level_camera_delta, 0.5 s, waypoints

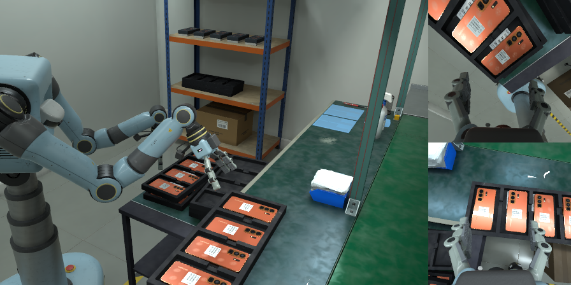R 44 601 994, 53 81 -24, -34 -5 -94, 104. L -230 817 1488, -3 100 -1, 24 0 -97, 104. Camera 1502, 1 43 90, 100 -2 0

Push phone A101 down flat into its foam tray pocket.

done
